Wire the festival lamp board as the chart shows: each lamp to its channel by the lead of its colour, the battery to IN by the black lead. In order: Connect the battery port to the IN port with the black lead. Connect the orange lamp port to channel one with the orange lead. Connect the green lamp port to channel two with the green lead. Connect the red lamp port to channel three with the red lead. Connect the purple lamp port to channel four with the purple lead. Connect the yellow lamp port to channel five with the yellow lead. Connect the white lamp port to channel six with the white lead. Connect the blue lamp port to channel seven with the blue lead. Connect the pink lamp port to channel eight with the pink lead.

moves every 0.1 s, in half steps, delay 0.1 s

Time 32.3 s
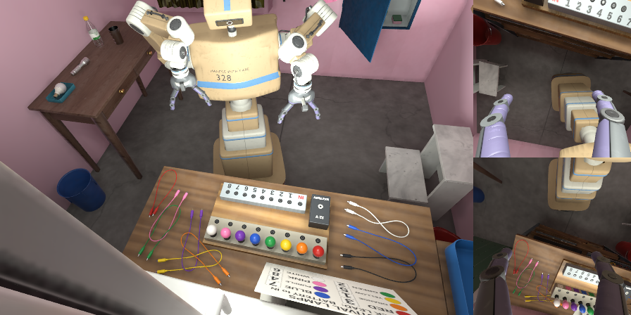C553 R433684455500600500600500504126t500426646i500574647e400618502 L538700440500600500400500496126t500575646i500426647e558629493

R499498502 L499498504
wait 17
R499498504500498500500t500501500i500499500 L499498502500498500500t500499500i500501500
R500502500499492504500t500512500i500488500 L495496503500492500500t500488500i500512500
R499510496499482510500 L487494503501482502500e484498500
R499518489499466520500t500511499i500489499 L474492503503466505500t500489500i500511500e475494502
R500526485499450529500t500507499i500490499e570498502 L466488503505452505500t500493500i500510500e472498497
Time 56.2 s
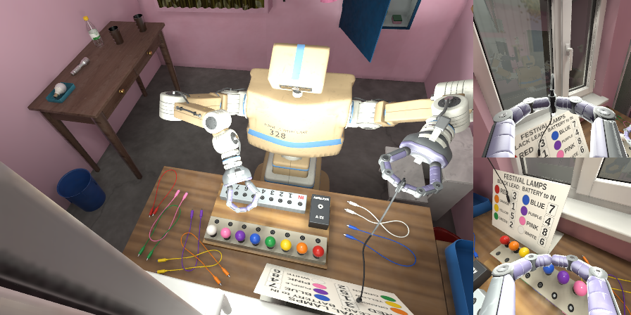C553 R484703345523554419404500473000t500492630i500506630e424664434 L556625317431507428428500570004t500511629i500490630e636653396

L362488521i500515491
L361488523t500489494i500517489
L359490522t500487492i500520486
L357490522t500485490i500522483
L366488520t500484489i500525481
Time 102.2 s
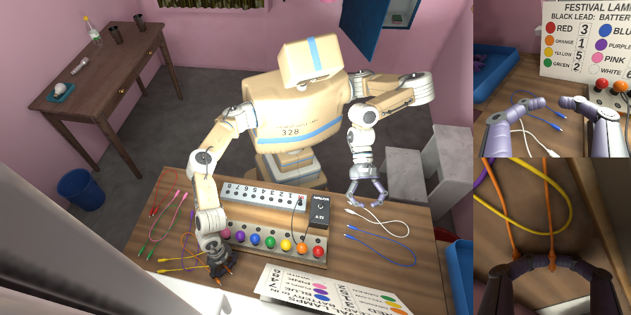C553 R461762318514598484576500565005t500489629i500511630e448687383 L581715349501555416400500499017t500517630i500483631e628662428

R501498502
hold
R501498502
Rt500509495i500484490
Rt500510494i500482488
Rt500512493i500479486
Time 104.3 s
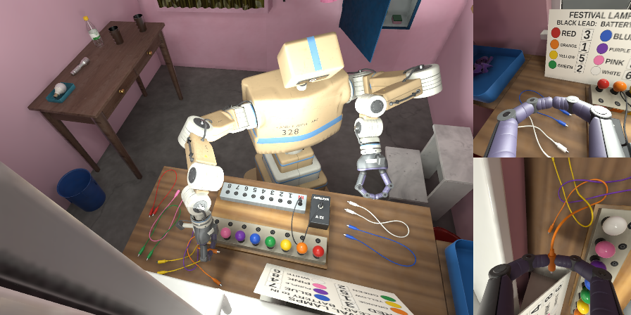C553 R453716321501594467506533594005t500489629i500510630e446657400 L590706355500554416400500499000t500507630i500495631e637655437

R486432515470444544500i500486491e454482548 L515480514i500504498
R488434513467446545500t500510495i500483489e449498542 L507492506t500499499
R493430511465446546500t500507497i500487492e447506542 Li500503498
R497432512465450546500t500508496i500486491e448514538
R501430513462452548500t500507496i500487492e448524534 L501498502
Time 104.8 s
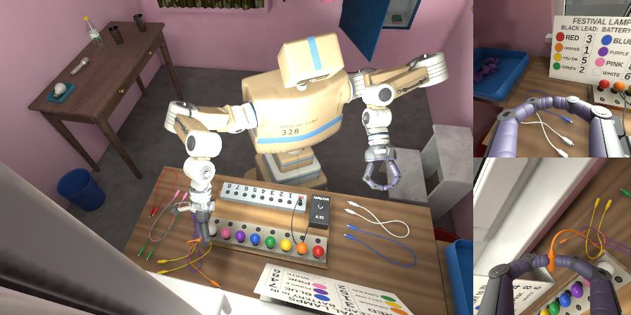C553 R449701323490581442453547574005t500489629i500510630e435655411 L593703357500555416400500500000t500508630i500495631e639654440

R503432511460454547500e446540523
R508432508457456546500e447552513
R512426507454458548500t500508495i500486491e449558511
R519422507453460545500t500510494i500483489e459558508 Lt500499499
R526414505452460547500t500512492i500481486e464560503
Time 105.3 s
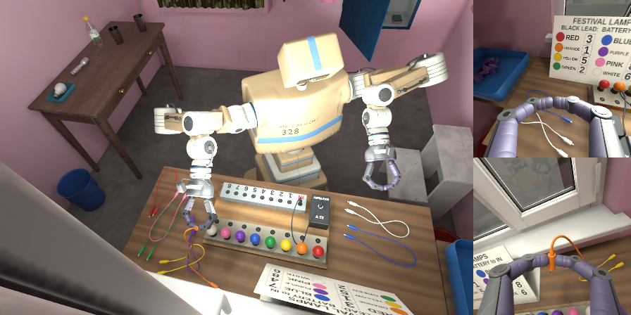C553 R451681324492546411409533525005t500489629i500510630e419669418 L593703357500555416400500499000t500508630i500495631e639654440

R530404504455462546500t500513491i500478484e471554499
R534392505456464542500t500515490i500476481e483544493 Li500502498
R538378506462466535500t500516489i500474479e497522489
R538370506471470530500
R539368508481474516500t500517489i500473479
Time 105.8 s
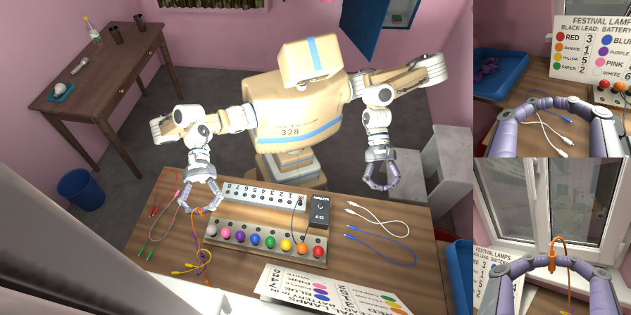C553 R458657324510514401400504491004t500489629i500510630e415676417 L593703357500555416400500499000t500508630i500495630e639654440

R542372513491476504500
R560390516497480495500
R580416517500482492500
R606450516500484494500
R624474515499484496500
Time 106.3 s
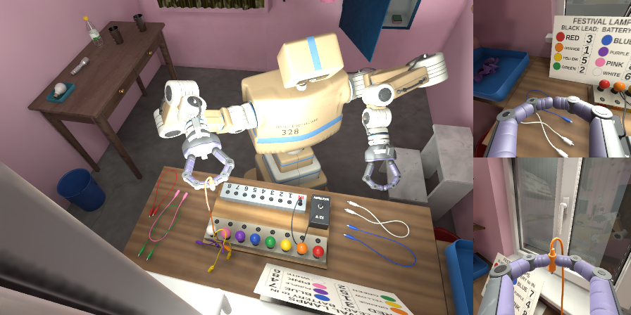C553 R475627327530507405405499470004t500490629i500510630e427661414 L593703357501555416400500499000t500508630i500495630e639654440

R637488516501482498500e551464480
R640490517500482500500e555464481
R640490517498482499500
R639492514498482499500
R637492514500482500500
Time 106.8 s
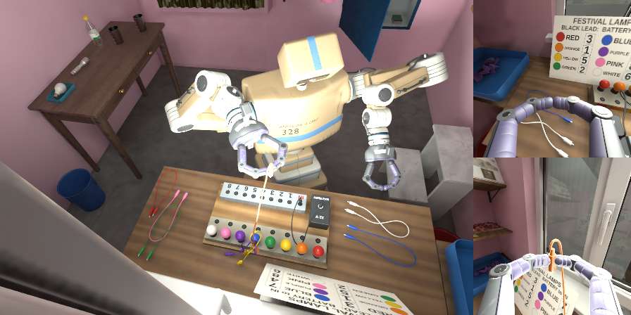C553 R509625330544507410410500456004t500490629i500510630e442652408 L593703357501555416400500499000t500508630i500495630e638654440

R641492515500482500500
R640490517498482499500
R640492517498482499500
R638492516500482500500
R641490515500482500500
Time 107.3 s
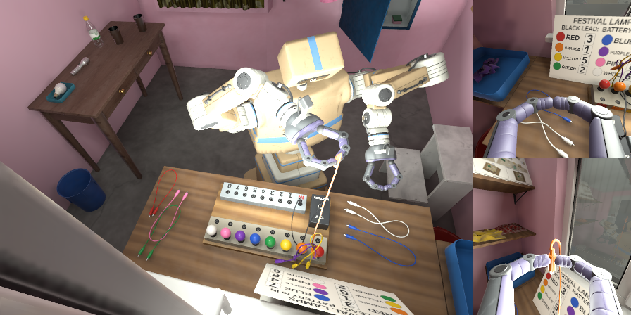C553 R542624333556507417417500444004t500490629i500510630e459647404 L593703357501555416400500499000t500508630i500495630e638654440

R637490514498482499500
R635492515498484499500
R623492514498484499500e606502516 Lt500499499
R610492513498486499500 Li500502499
R578490510496490499500i500472478
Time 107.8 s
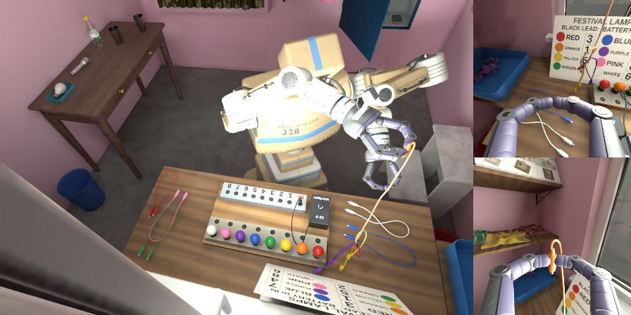C553 R577622335567508427426500432004t500490629i500510630e487645406 L593703357501555416400500499000t500508629i500495630e638654440

R548494507498494499500
R518496503
hold
R495496503499500498500
hold
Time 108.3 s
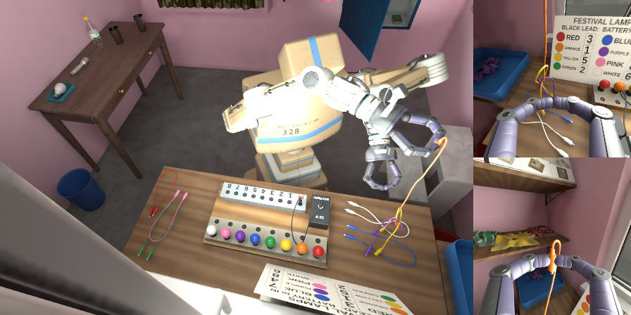C553 R590622337571508430430500429004t500490629i500510630e499646409 L593703357500555416400500499000t500508629i500495630e638654440

hold
hold
hold
R495498503
L498496501
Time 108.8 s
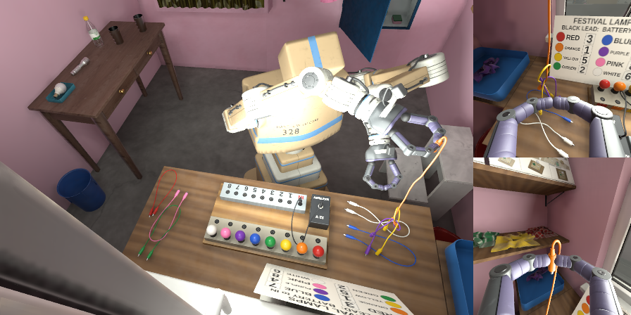C553 R589621337571507430430500429004t500490629i500510630e499646409 L593703357500555416400500499000t500508629i500495630e638654440

R496498501
hold
hold
hold
hold
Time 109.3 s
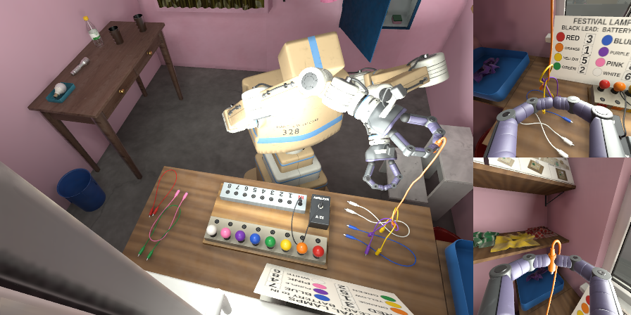C553 R589621336571507430430500429004t500490629i500510630e498646408 L593703357500555416400500499000t500508629i500495630e638654440

hold
hold
hold
R497498503
hold
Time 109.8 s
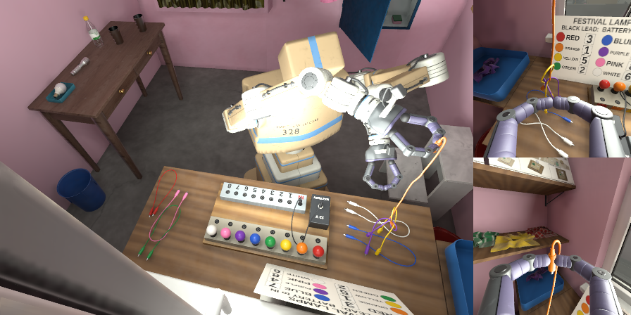C553 R589621336571507430430500429004t500490629i500510630e498646408 L593703357500555416400500499000t500508629i500495630e638654440

hold
hold
hold
hold
hold
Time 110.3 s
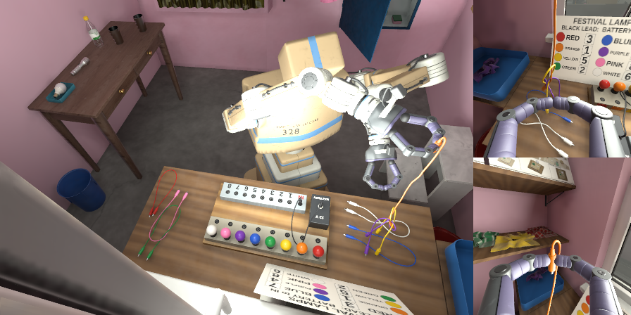C553 R589621336571507430430500429004t500490629i500510630e498646408 L593703357500555416400500499000t500508629i500495630e638654440

hold
hold
Ri500472476
hold
hold
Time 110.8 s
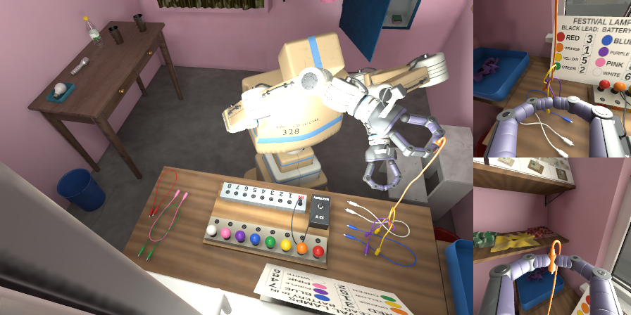C553 R589621336571507430430500429004t500490629i500510630e498646408 L593703357500555416400500499000t500508629i500495630e638654440

hold
hold
hold
hold
hold
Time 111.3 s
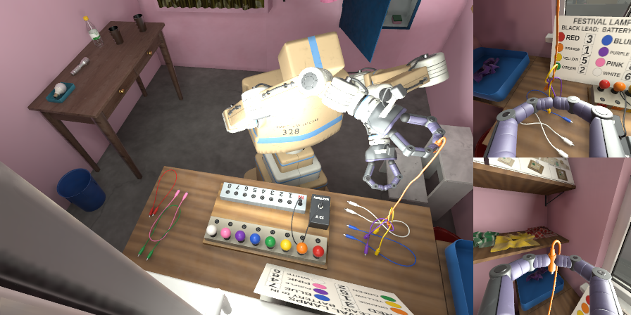C553 R589621336571507430430500429004t500490629i500510630e498646408 L593703357500555416400500499000t500508629i500495630e638654440

hold
hold
hold
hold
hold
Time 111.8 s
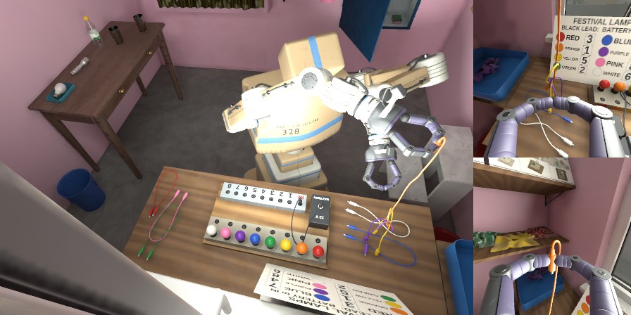C553 R589621336571507430430500429004t500490629i500510630e498646408 L593703357500555416400500499000t500508629i500495630e638654440

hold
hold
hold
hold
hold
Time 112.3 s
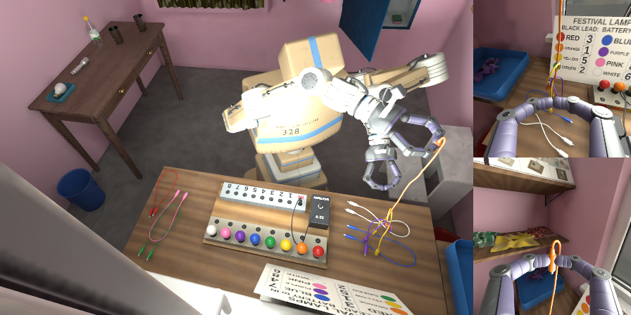C553 R589621336571507430430500429004t500490629i500510630e498646408 L593703357500555416400500499000t500508629i500495630e638654440

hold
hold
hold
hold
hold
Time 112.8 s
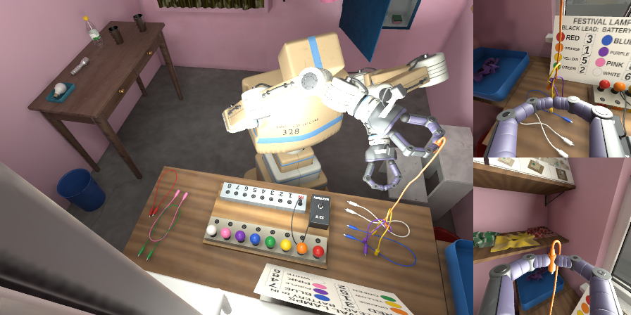C553 R589621336571507430430500429004t500490629i500510630e498646408 L593703357500555416400500499000t500508629i500495630e638654440

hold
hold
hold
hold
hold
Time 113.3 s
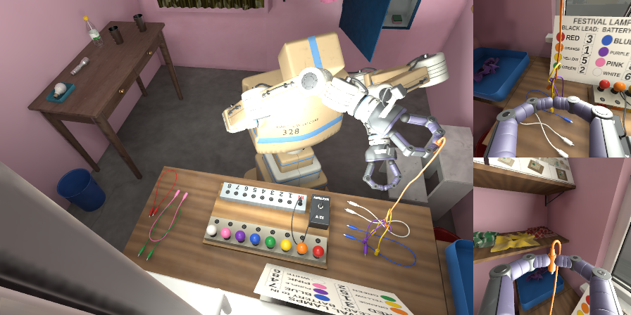C553 R589621336571507430430500429004t500490629i500510630e498646408 L593703357500555416400500499000t500508629i500495630e638654440

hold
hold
R492490506498498499500 L498494508
R487480511499496498500 L498490514
R476464519499492498500 L498482524
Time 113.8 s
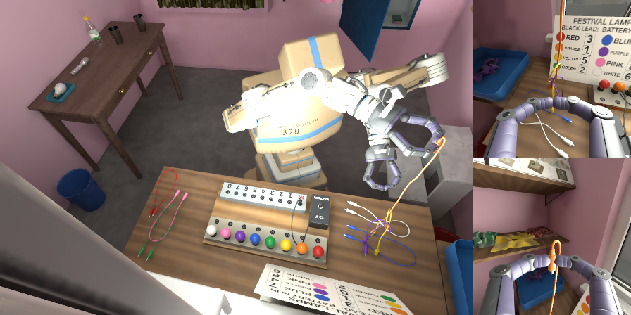C553 R589621336571507430430500428004t500490629i500510630e498646408 L593703358500555416400500499000t500508629i500495630e638653440

R469450523497488495500 L497476534i500503499
R458438524496484493500 L497472541e500476529
R450434524496484493500 L498474539e496470536
R442432522496484493500 L499480529e497478528
R439434521496484493500 L499486520
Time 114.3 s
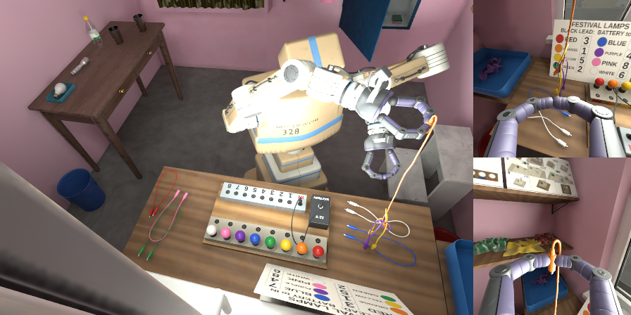C553 R581609341578501438438501422004t500490629i500510630e490643409 L593698365500554416400500499000t500508629i500495630e639648446

R433436517495484495500
R433442519497484495500
R429448525497486495500t500518487i500472478
R422458527497488495500
R419470532497488495500
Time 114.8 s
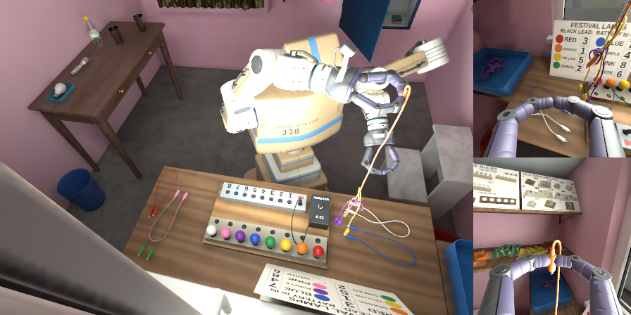C553 R563592347586495450450501414004t500490629i500510630e479640412 L593696368500555416400500499000t500508629i500495630e639647449

R416480534497490495500
R421484533497490495500 Li500502499
R432486529497490497500
R451488522
R469492516500496500500
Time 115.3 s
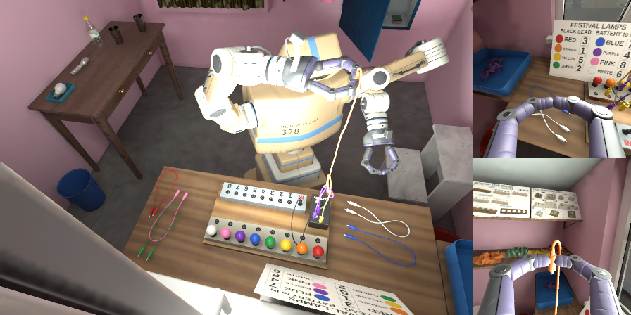C553 R545588354590490457457501410004t500490629i500510630e463641411 L593696368500555416400500499000t500508629i500495630e639647449

R487496509
R497498505500498500500
hold
hold
hold
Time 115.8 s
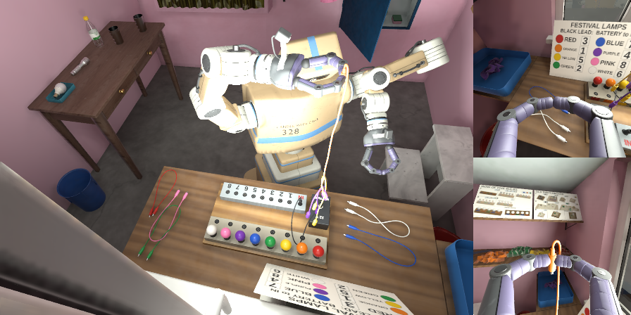C553 R540587356591490459459501409004t500490629i500510630e460642411 L593696368500555416400500499000t500508629i500495630e639647449

R503496505
R505496505 L501496504
hold
hold
R501498502
